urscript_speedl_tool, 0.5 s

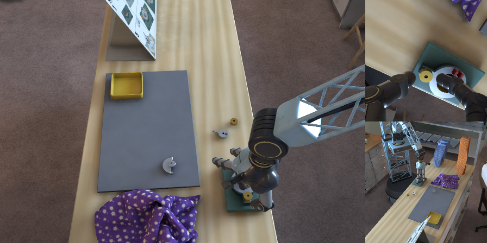R 194 878 426, 1 100 0, -47 0 88, 35, tips 0 -30 176, 30 123 159, 0 28 178, -30 125 157. Camera 952, 1 80 60, 100 -2 0

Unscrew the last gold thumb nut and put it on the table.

speedl(in_tool([0.000, 0.000, 0.007, 0.00, 0.00, 0.00]), a=5)
rq_move(206)
set_thumb([0.000, 0.009, -0.001])
set_index([0.000, 0.000, 0.000])
set_middle([0.000, -0.007, 0.000])
set_ring([0.000, 0.000, 0.000])
